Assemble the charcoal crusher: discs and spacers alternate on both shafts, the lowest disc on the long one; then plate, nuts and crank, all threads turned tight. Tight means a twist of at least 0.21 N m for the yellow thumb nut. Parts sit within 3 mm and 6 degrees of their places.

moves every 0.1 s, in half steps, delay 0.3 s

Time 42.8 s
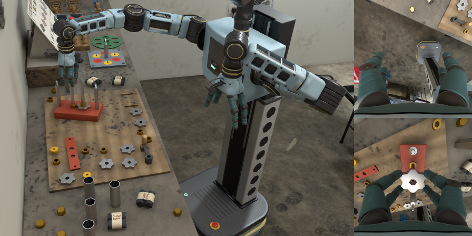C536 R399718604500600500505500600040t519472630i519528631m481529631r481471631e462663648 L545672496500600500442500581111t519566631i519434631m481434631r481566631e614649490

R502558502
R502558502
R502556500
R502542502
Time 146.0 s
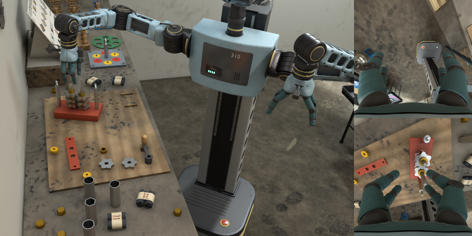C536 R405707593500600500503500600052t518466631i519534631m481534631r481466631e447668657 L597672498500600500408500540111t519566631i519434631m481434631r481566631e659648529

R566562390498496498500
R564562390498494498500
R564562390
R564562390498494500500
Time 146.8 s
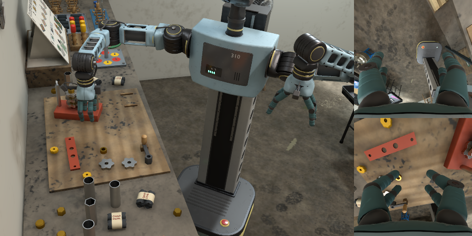C536 R427727556500600501497499600053t518466631i519534631m481534631r481466631e438675633 L597672498500600500408500540111t519566631i519434631m481434631r481566631e660648529

R563562395498494500500e513528397
R557556403e519526401
R546544421498496502500e520522421
R533530444e519520443
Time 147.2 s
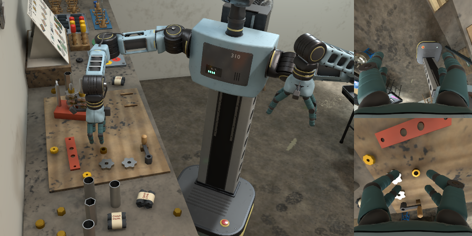C536 R438737537501600501494499600053t518466631i519534631m481534631r481466631e438681616 L597672498500600500408500540111t519566631i519434631m481434631r481566631e660648529

R518516469
R507506488
R502502498
hold
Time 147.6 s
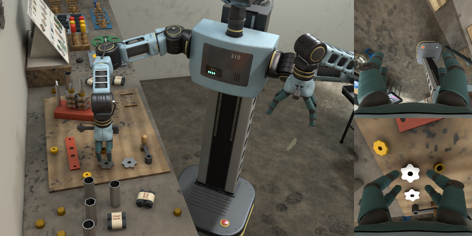C536 R446745524500600501492499600053t518466631i519534631m481534631r481466631e441685602 L597672498500600500408500540111t519566631i519434631m481434631r481566631e660648529

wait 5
R498498504
hold
hold
R500500502
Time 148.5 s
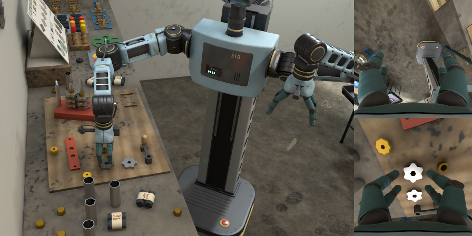C536 R446746523500600500492500600053t518466631i519534631m481534631r481466631e442686600 L597672498500600500408500540111t519566631i519434631m481434631r481566631e660648529

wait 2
R500524502
R500548502
R500558502
R502550500t500505500i500495500m500495500r500505500
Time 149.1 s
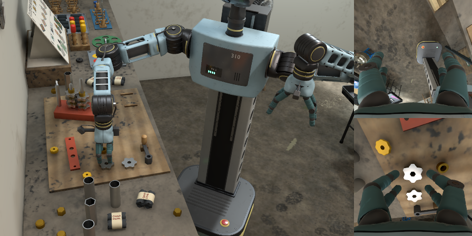C536 R446746523500600500492500600053t518466631i519534631m481534631r481466631e442686600 L597672498500600500408500540111t519566631i519434631m481434631r481566631e660648529

R502532500
R502518502t500505500i500495500m500495500r500505500
R500508502t500505500i500495500m500499500r500501500
Rt500501500i500498500m500498500r500502500
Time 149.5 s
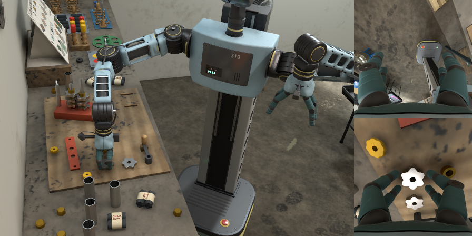C536 R446754523500600500492500600051t518466631i519534631m481534631r481466631e443689599 L597672498500600500408500540111t519566631i519434631m481434631r481566631e660648529

Rt500507499i500490498m500489498r500511498
Rt500512497i500481495m500479495r500520495
Rt500516495i500476492m500475492r500525492
Ri500477493
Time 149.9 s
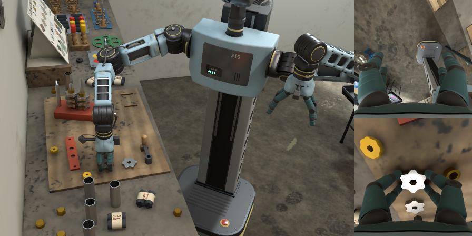C536 R446756523500600500492500600043t518471631i519530631m481531631r481469632e443690599 L597672498500600500408500540111t519566631i519434631m481434631r481566631e660648529

hold
R500494506t500514496
R491470526
R481440549
R468422576498502500500
R461420592500504500500
R457424602500506500500
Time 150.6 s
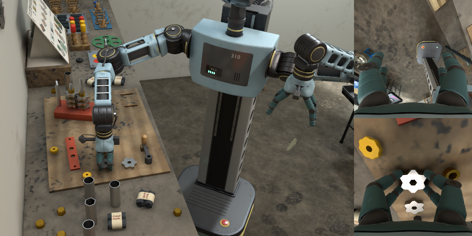C536 R446755524500600500492500600040t519473630i519528631m481529631r481471631e442689600 L597672498500600500408500540111t519566631i519434631m481434631r481566631e660648529

R456426606
R456428606502506500500
R454428607
R454428607502506498500
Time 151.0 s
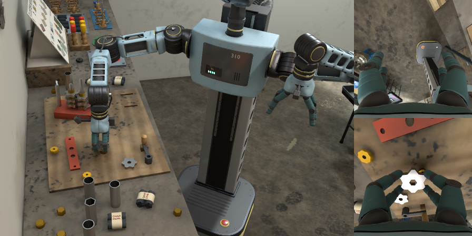C536 R439743538500600499494501600040t519473630i519528631m481529631r481471631e438683615 L597672498500600500408500540111t519566631i519434631m481434631r481566631e660648529

R456428608
R456428608500506498500
R456428608
R456428606502506500500
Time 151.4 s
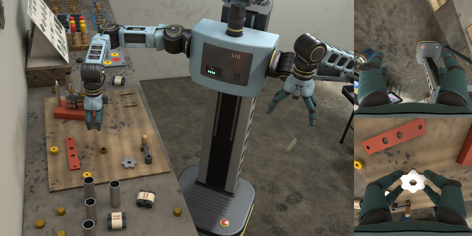C536 R431731555499600499497501600040t519473630i519528631m481529631r481471631e438676632 L597672498500600500408500540111t519566631i519434631m481434631r481566631e660648529

R456428606e534478572
R456432608502506500500e536484566
R454436609
R456450608500506500500
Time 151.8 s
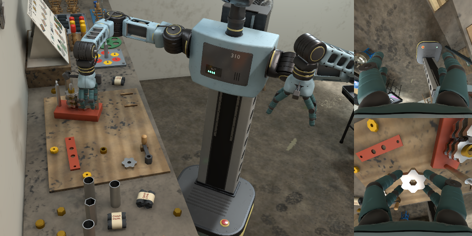C536 R423719573500600499500501600040t519473630i519528631m481529631r481471631e442670648 L597672498500600500408500540111t519566631i519434631m481434631r481566631e660648529

R457466604
R466484584500504500500
R475496561
R488502535502502500500
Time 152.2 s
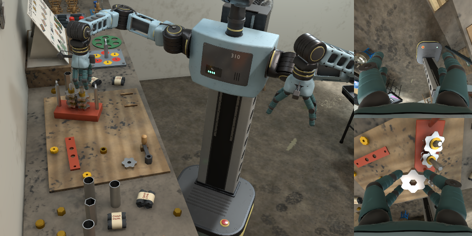C536 R415709591500600499503501600040t519473630i519528631m481529631r481471631e449667659 L597672498500600500408500540111t519566631i519434631m481434631r481566631e659648529

R495502516
hold
hold
hold
